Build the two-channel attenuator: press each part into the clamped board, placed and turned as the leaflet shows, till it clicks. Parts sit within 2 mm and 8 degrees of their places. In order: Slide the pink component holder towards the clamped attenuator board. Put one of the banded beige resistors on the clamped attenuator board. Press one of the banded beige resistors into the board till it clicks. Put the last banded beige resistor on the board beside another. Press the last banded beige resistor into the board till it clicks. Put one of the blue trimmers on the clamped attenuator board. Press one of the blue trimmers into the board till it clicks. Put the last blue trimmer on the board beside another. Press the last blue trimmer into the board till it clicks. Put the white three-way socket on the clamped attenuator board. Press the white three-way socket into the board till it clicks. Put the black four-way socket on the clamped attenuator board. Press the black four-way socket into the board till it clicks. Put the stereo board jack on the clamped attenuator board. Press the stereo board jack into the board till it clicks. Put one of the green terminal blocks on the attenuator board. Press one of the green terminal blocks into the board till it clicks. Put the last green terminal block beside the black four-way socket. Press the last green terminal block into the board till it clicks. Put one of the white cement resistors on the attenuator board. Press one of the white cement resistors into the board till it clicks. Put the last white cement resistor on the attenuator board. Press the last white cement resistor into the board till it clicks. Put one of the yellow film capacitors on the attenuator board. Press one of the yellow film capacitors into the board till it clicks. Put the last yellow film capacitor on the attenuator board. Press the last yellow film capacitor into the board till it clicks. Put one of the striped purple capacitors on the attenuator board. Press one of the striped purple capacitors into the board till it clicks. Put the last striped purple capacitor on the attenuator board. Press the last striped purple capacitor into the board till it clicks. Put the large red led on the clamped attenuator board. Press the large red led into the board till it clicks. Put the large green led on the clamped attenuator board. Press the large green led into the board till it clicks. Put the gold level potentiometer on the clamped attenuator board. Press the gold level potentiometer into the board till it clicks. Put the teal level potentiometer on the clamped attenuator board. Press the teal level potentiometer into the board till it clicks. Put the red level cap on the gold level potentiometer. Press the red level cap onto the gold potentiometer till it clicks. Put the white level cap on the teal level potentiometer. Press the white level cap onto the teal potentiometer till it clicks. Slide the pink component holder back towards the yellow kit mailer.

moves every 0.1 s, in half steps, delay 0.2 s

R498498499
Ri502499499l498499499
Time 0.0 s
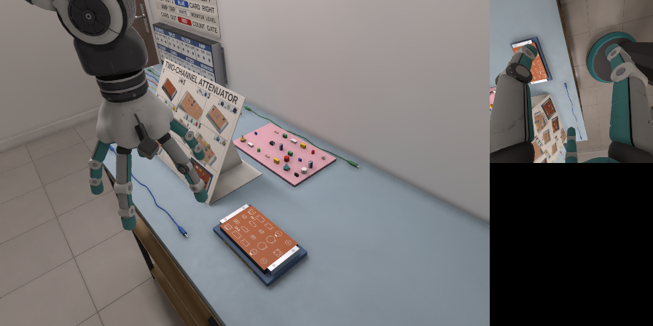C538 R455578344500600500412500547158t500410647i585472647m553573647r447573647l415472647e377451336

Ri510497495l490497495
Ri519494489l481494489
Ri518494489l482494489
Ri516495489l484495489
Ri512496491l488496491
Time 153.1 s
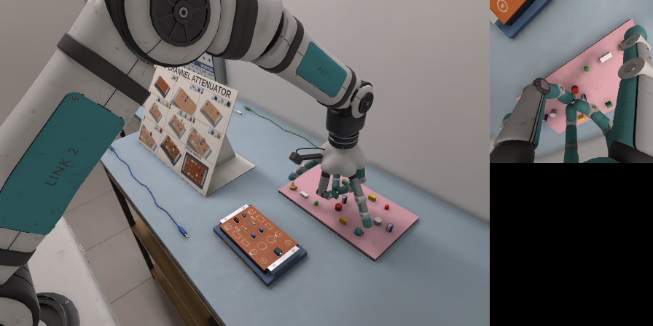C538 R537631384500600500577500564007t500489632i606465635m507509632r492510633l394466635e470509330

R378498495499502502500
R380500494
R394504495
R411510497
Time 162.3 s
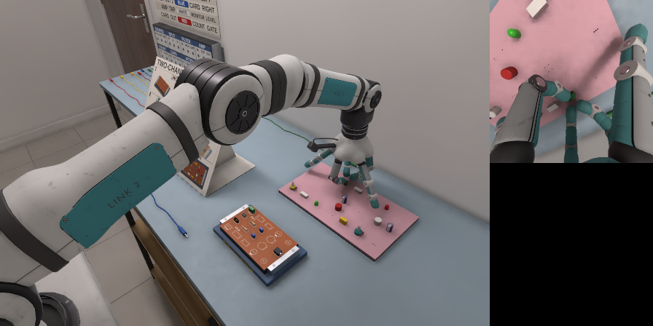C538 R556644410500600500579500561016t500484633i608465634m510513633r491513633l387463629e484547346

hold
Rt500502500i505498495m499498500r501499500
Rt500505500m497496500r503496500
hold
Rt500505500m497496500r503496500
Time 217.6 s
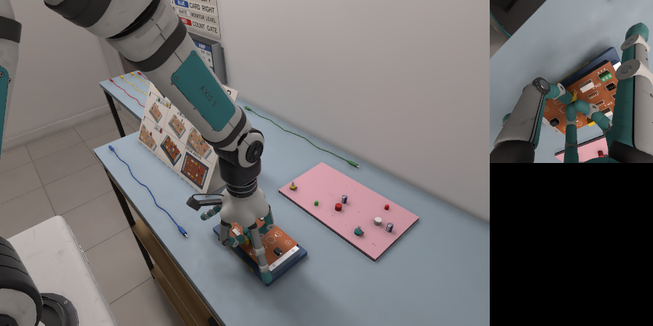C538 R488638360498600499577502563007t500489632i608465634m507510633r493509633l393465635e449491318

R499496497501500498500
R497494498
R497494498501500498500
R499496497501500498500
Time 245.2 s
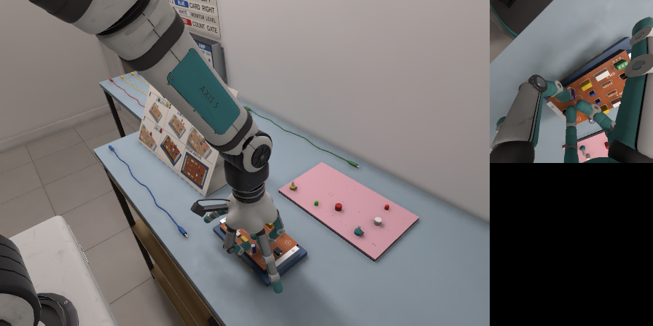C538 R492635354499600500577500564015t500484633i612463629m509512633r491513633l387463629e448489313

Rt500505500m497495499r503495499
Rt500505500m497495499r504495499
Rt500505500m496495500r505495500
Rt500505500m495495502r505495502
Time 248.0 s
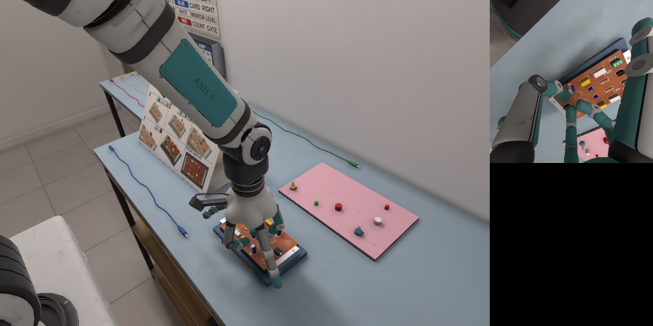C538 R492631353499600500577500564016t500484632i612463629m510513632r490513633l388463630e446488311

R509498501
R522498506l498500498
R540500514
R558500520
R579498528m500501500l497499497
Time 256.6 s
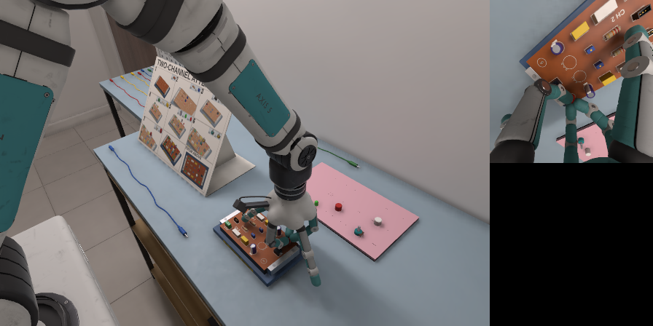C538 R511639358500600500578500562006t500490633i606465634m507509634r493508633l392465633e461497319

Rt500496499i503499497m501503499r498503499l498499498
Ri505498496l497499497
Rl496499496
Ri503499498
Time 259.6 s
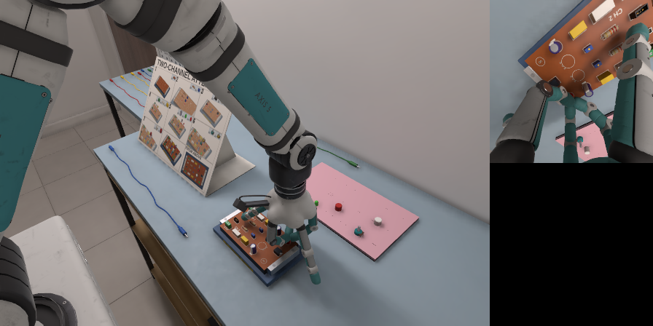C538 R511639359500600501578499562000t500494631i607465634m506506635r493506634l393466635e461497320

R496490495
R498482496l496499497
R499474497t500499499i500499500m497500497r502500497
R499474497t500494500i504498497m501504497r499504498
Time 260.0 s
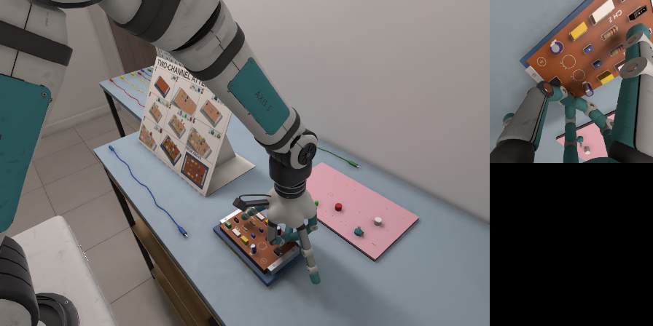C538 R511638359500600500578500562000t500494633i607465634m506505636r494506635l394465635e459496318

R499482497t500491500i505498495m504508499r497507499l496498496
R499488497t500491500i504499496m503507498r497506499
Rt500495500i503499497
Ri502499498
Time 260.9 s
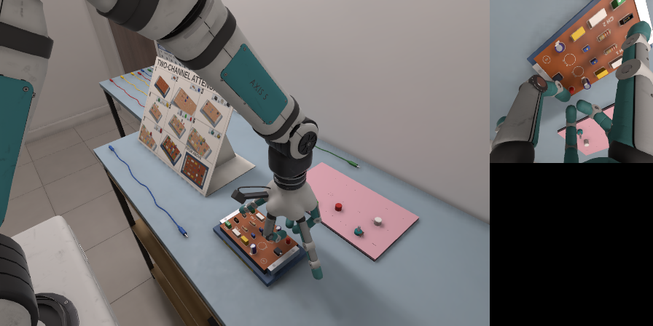C538 R511633359500600500578500562016t500484633i610464632m509513633r491513633l387463629e457494317

R528500542
R540500558t500499500
R549500575500502500500
R555500584
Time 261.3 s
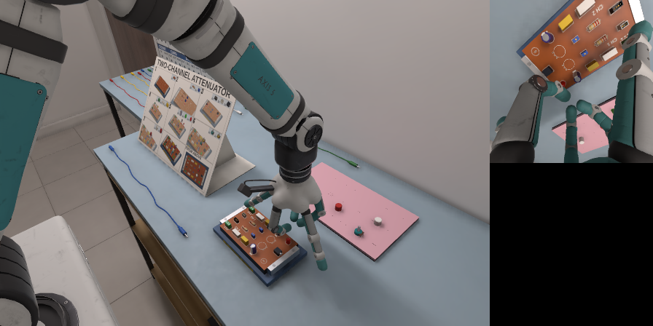C538 R516633366499600500578500562016t500484633i610464632m509513633r491513633l387463629e462499322

R552504577501500498500
R545510566
R534516553
R526520539
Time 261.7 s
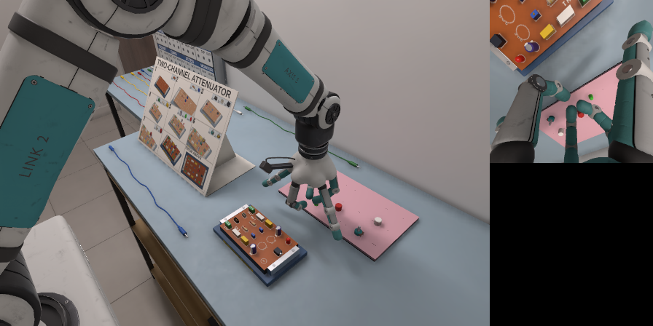C538 R528634384500600500579501562016t500483633i610464632m509513633r491513633l387463629e469509332

R516520524
R508518510
R502510501
hold
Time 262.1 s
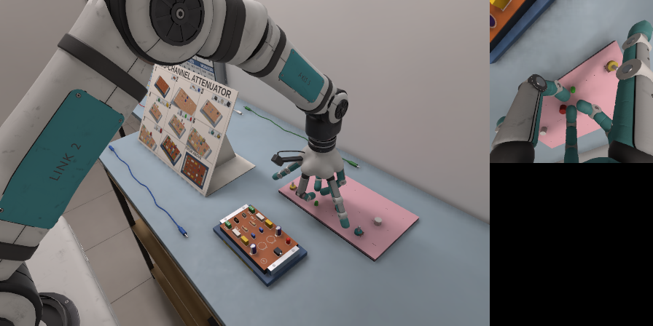C538 R533639392500600500579500562016t500483633i610464632m509513633r491513633l387463629e472516336

R499498497
hold
R501500498
R499508497
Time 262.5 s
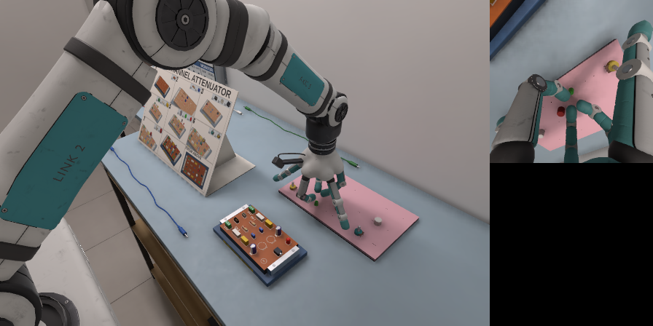C538 R533640392500600500579500562016t500483633i610464632m509513633r491513633l387463629e472516336

R499516497
R499520497
R499520497
R499516497
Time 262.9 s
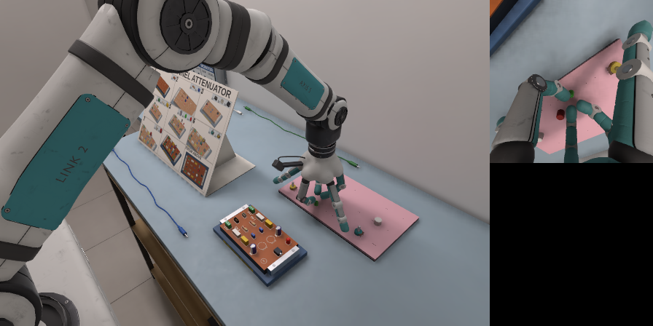C538 R533643392500600500579500562016t500483633i610464632m509513633r491513633l387463629e473518337

R499508497
R499502497
hold
Rt500502500i503499497m499499500r501499500
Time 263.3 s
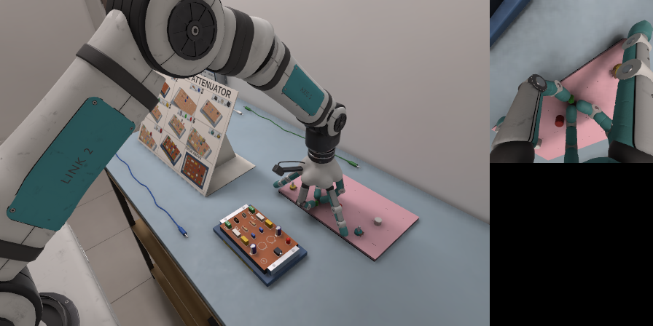C538 R533646392500600500579500562016t500483633i610464632m509513633r491513633l387463629e474519338

Rt500505500m497496500r503496500
Rt500505500
Rt500505500m497496500r503496500
Rt500505500i502499498m497496500r503496500
Rt500505500m497496500r503496500
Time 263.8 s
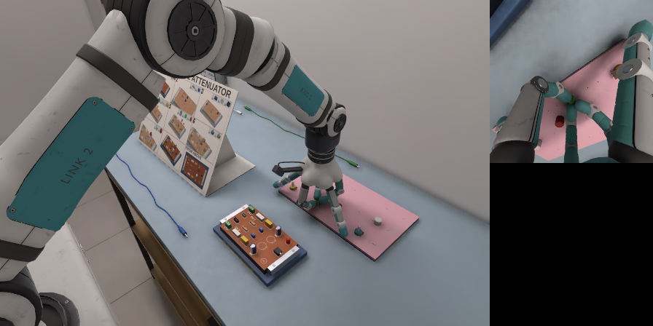C538 R533646392500600500579500562009t500488633i611464631m507510633r493510633l387463629e474519338

Rt500503500m496495500r504495501
Rt500502498m498498498r502498498
Ri500501500l502501502
Ri499501501r502499496l503501503
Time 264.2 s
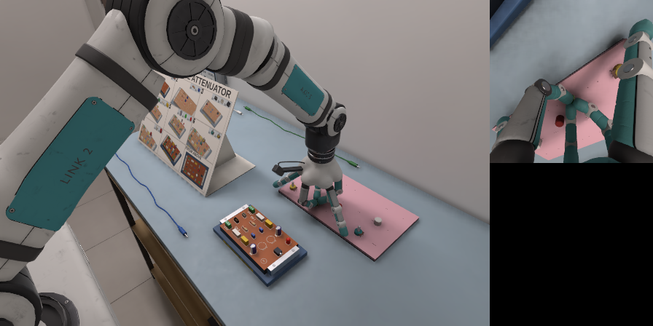C538 R533645392500600500579500562003t500490634i611464631m506508635r494507635l387463629e474519338

hold
hold
R499484497
R498470496
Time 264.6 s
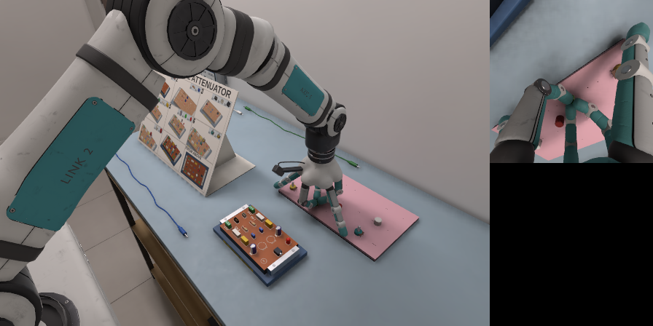C538 R533646392500600500579500562004t500490633i608465633m507508634r493508634l390464632e474519338

R493460491
R490458485i501499499
R484460476
R477466468
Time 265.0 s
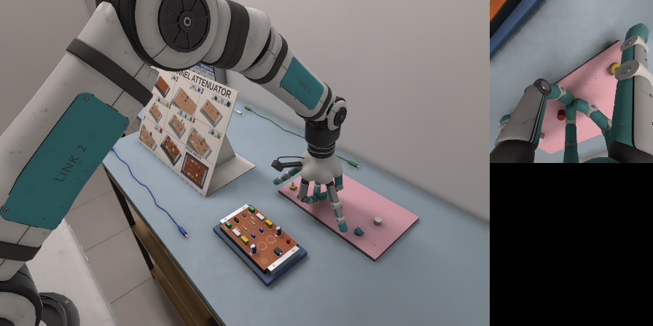C538 R532639391500600500579500562004t500490633i608465634m507508634r493508634l390464632e471514335

R469472458
R463478453
R458486445
R453492438
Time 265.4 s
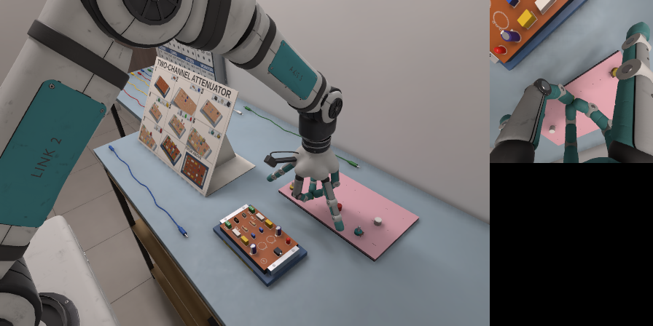C538 R526633384500600500579500562004t500490633i609464633m507508634r493508634l390464632e466505329

R443494427
R434496419
R431500415
R434504415
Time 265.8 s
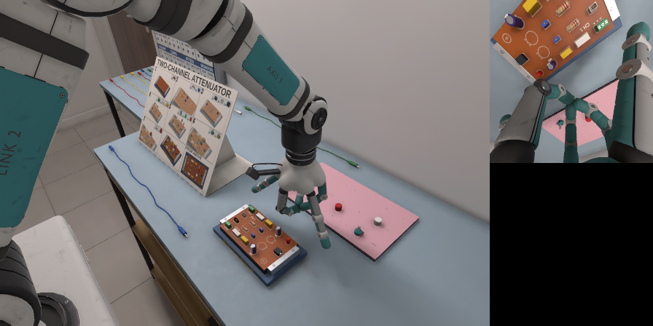C538 R515631369500600500579499562004t500490633i609464633m507508634r493508634l390464632e458496320

R441506426
R454510440m499499499r503499498
R467518457
R478522471
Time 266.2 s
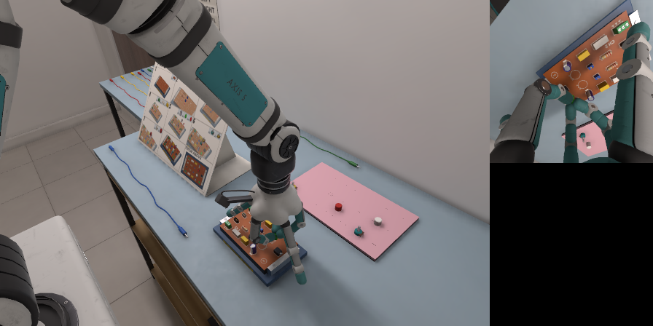C538 R501632352500600501579499562004t500490633i609464633m507508634r493508634l390464632e451490312

R489520484499500502500
R497516494
R499508497
hold
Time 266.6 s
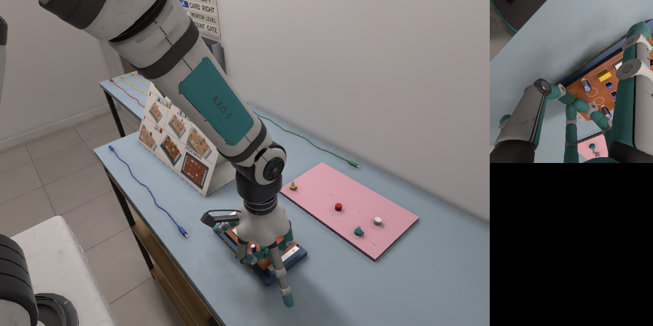C538 R497637347500600500579500562004t500490633i609464633m507508634r494508633l390464632e452490313

hold
R499500497
R501502498
R501504498
R499504497
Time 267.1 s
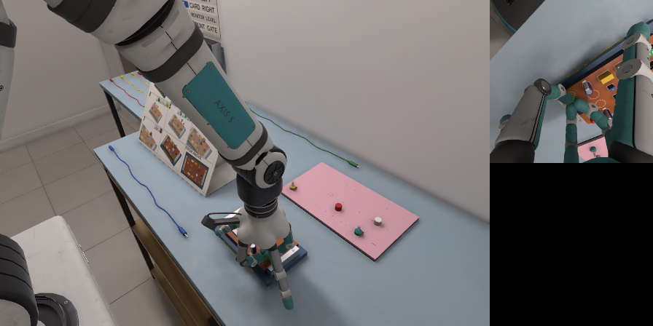C538 R497638347500600500578500562004t500490633i609464633m507508634r494508633l390464632e453491313

R499502497
R499502497
hold
hold
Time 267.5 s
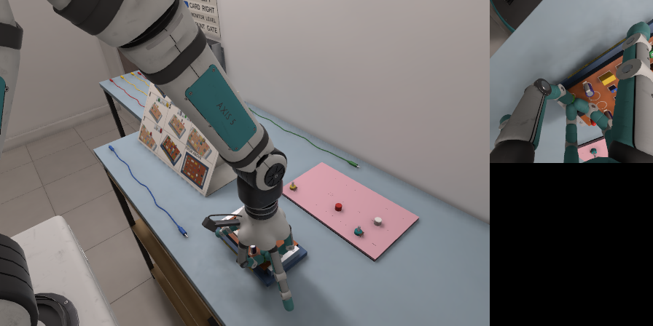C538 R497639347499600500579500562004t500490633i609464633m507508634r494508633l390464632e453491313

hold
Rt500501499m499500499r501499499
Rt500500499m500499500r500499500
Rt500499500m500501500r500501500
Rm501501500r499501500
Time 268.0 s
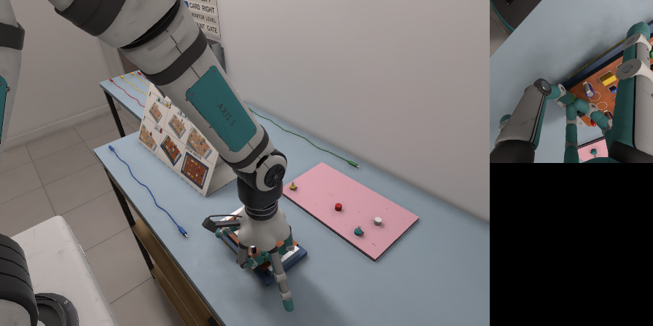C538 R497639347500600500579500562004t500490633i609464633m507508634r494508633l390464632e453491313

Rt500498500r499502500
Rt500496500i502500499m502503499r498503499l499500499
Ri503499498m501503499r498503499l498500498
Ri503499497l497499497
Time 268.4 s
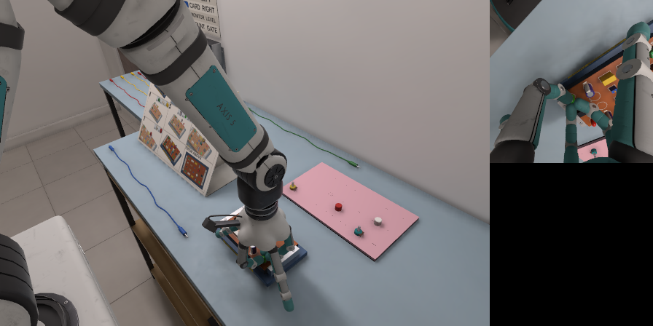C538 R497639347500600500579500562007t500489633i609464633m508509634r493509633l390464632e453491313

hold
hold
R498496499i503499497l496499496
R498492499
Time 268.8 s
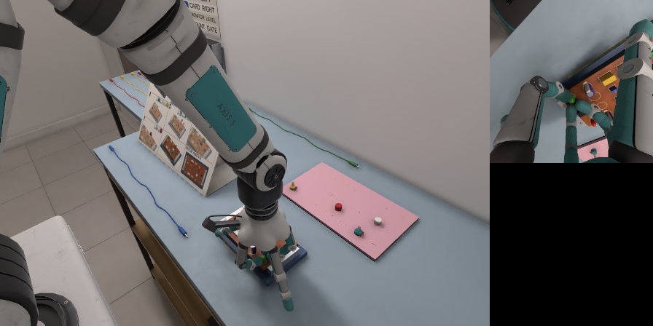C538 R497639347500600500579500562013t500486633i610464632m509512633r491512633l390464632e453491313

R499488497
R499486497
R499490497l498499498
hold
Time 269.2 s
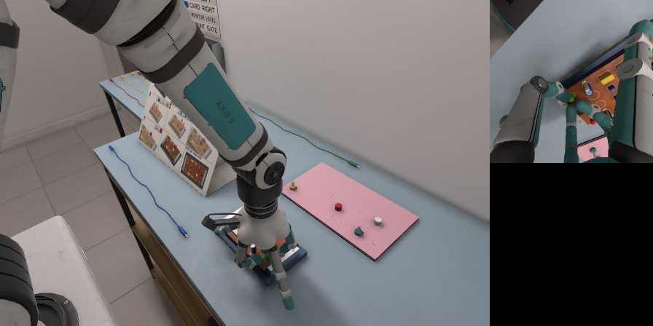C538 R497638347500600500578500562013t500486633i611464631m509512633r491512633l390464631e452490312

Rl496499497
Rt500502500i502500498m498498500r501499500l498499498
Rt500505500m496496500r503496500
Rt500505500
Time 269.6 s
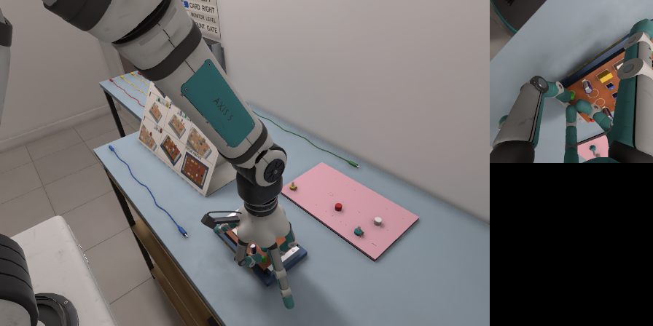C538 R497637347500600500578500562013t500486633i611464631m509512633r491512633l388464630e452490312

Rt500505500i502499498m497495500r503496500
Rt500505500m496495500r504496500
Rt500505500m495494501r504495500
Rr505495502
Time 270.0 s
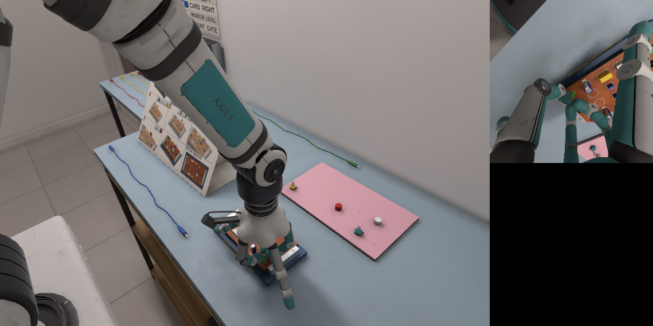C538 R497637347500600500579500562003t500491633i610464632m506507634r493508633l387463629e452490312

Rt500502498i501500499m496497497r503498497l501501501
Rt500503497i499500500m496497497r504498496l502501502
R498504499m495497497
R498508499i499500500l503501502
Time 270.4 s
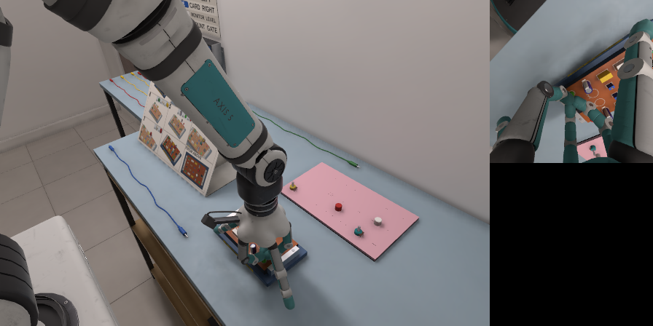C538 R497637347500600500578500562000t500493634i611464631m506505636r494505636l388464630e452490312

R499512497m496497498
R499516495l502501502
R499520495t500503499l502501502
R497524494i504499497m495496498
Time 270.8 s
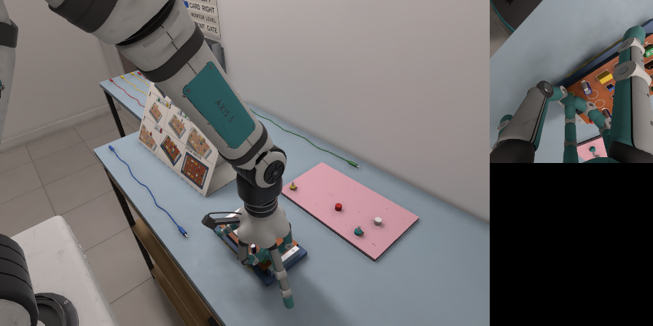C538 R497638348500600500578500562000t500494633i606466635m506505636r493506634l391465633e453491313

R497524494
R497522494
R497512494
R497502494
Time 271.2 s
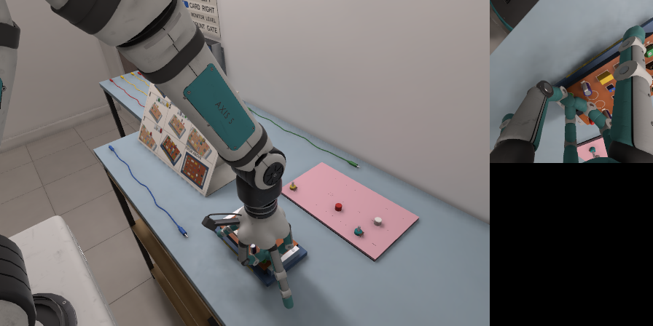C538 R497639348500600501578499562000t500494632i608465634m506505635r493506634l393465634e453491314

R499492495
R499484495
R499478495t500500499i501500499m497499497r502500498l499499499
R499476497t500494499i503499497m501504496r500504498l496499497
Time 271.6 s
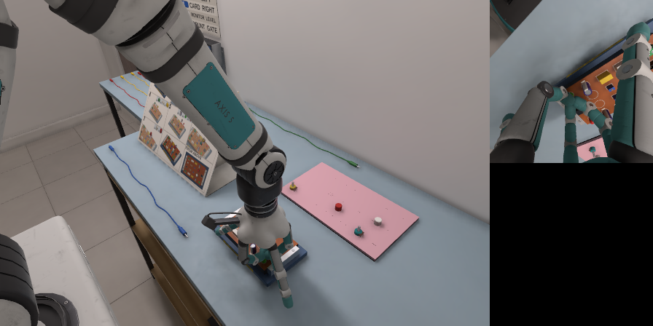C538 R497638348500600500578500562000t500494634i609465633m506505637r493506635l393466634e452490312

R501480498t500491499i504499496m505509498r498507498l494498495
R499488497t500491499i504499496r498506499
R499494497m502505498
hold
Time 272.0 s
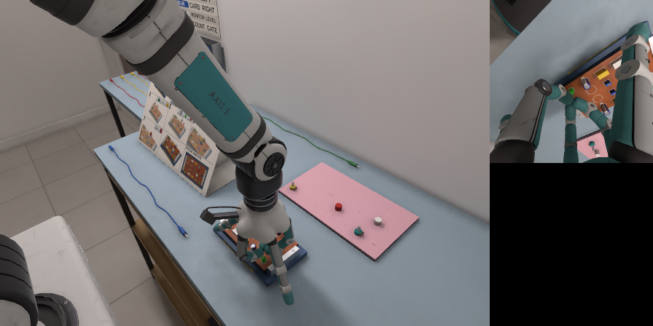C538 R497633347500600500579500562009t500487633i609465633m508510634r492510633l389464631e449489310

hold
hold
R504494509500498500500
R509488524500492500500
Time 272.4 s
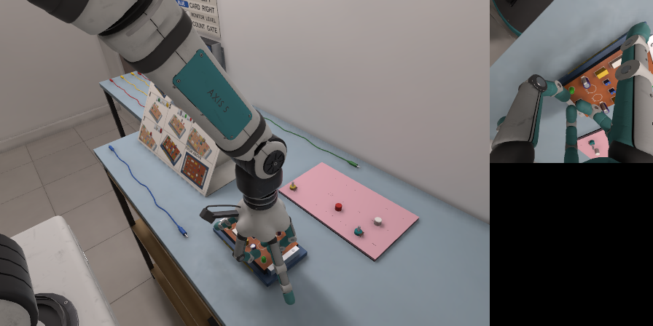C538 R497633347500600500578500562016t500484632i609465633m509513632r491513633l388464630e449488310

R516490544500480500500
R522494557500466500500t500502500i504498496m499499500r501499500
R526496566500452500500t500501499i503499497m499499499r501498499
R527496569500444500500t500502499i501499499m499498499l503501502
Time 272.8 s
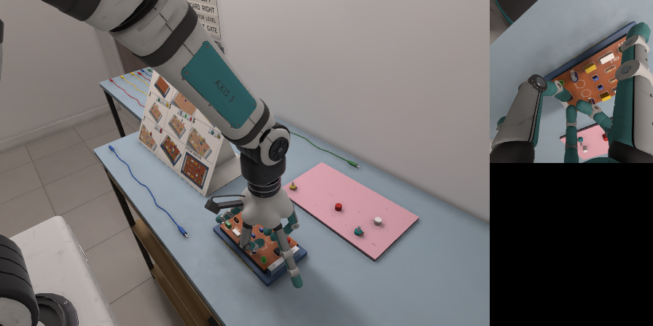C538 R500631357500600499568501573015t500484632i609465633m509513632r491512633l388464630e451490314

R525496564502442501500t500501500i503499497m500499500r500499500l500500499
R523498560503444499500m500500501r500501500
R520498556503444499500t500500501r500501500
R521498554500442500500i504499496l499499499
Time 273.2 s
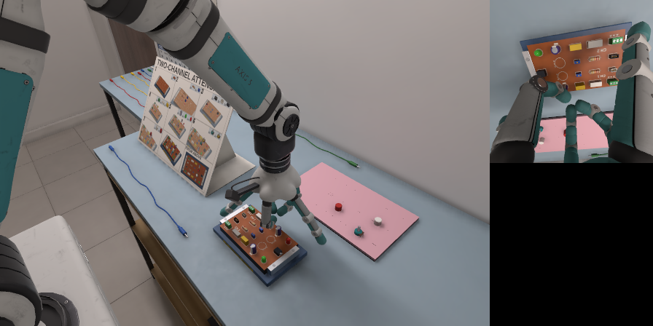C538 R506631371500600500531501595012t500486632i610464632m508511632r492511632l389464630e455495322

R523498555501442498500l500500501
R522500557503442499500
R523500560502442501500l500500501
R523500563500444500500
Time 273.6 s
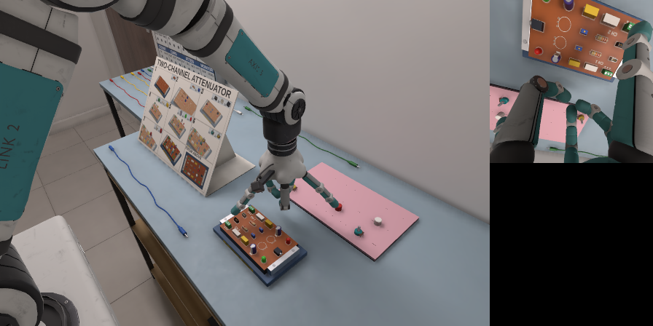C538 R511631385500600500486500599013t500485633i610464632m509512633r492512632l387463629e459501329

R526502566501444498500
R527504572503448499500l499500499
R525510564502464501500
R519514551500478500500
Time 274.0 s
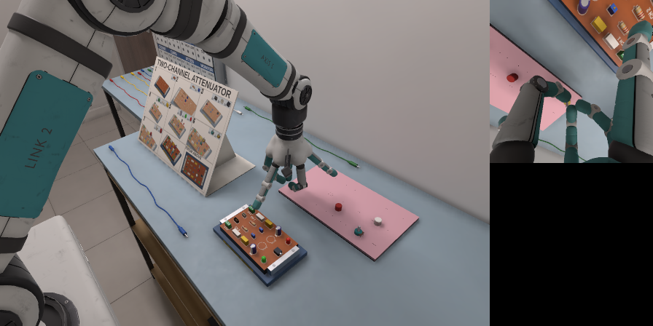C538 R517632400500600500446500584013t500485633i610464632m509512633r492512632l389464631e463509337

R512516530501490498500
R505514515
R502508504
hold
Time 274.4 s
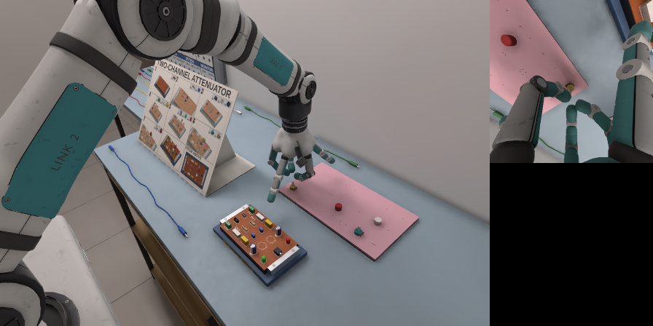C538 R520636408500600499438500579013t500485633i610464632m509512633r492512632l389464631e466516343

Rl497499497
hold
R499500497
R499508497l498499498
R499516497
R499520497
